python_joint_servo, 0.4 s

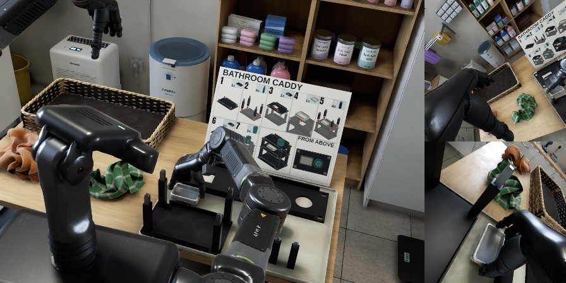R joints 78 9 -80 40 107 -65 -63, 600 -14 34, -1 -1 -100, 9 100 -1, 58, tips 15 -2 125, 15 97 126, 7 45 63, -11 43 56, -22 42 51. L joints 129 28 -74 74 86 -105 45, 490 154 524, 0 0 -100, -100 0 0, 96, tips 15 12 123, 21 -106 124, 4 -106 125, -13 -107 122, -28 -104 102. Torso joints 311. Base. Camera -421 -273 996, 79 15 -59, 23 -97 6
right.servo_j([1.357, 0.154, -1.393, 0.697, 1.873, -1.139, -1.102])
right.gripper.move(0.058)
right.move_thumb(0.015, -0.002, 0.125)
right.move_index(0.015, 0.097, 0.126)
right.move_middle(0.007, 0.045, 0.063)
right.move_ring(-0.011, 0.043, 0.056)
right.move_little(-0.022, 0.042, 0.051)
left.servo_j([2.249, 0.493, -1.297, 1.289, 1.493, -1.833, 0.788])
left.gripper.move(0.096)
left.move_thumb(0.015, 0.012, 0.123)
left.move_index(0.021, -0.106, 0.124)
left.move_middle(0.004, -0.106, 0.125)
left.move_ring(-0.013, -0.107, 0.122)
left.move_little(-0.028, -0.104, 0.102)
torso.move(0.311)
base.move(0.000, 0.000, 0.000)

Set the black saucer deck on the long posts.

right.servo_j([1.393, 0.258, -1.429, 0.921, 1.777, -1.023, -0.749])
right.gripper.move(0.062)
right.move_thumb(0.015, -0.007, 0.125)
right.move_index(0.015, 0.100, 0.125)
right.move_middle(0.007, 0.045, 0.069)
right.move_ring(-0.010, 0.041, 0.062)
right.move_little(-0.022, 0.041, 0.054)
